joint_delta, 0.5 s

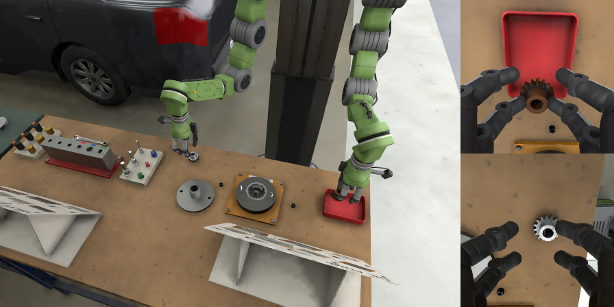R joints 25 5 8 103 115 154 -90, 427 -359 77, 1 0 -100, -100 0 -1, 36, tips 18 -26 146, 18 26 146, -18 26 146, -18 -26 146. L joints 3 -1 34 80 61 -148 -122, 493 213 95, 0 -1 -100, 100 -1 0, 36, tips 18 26 147, 18 -26 147, -18 -19 149, -18 19 148. Torso joints 847. Base. Camera 1067 32 885, -61 -21 -76, -28 96 -4

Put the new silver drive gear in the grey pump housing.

R521491468506560424541499t500500500i500500500m500500500r500500500 L525510454513455551433501t500500500i500500500m500511497r500489497
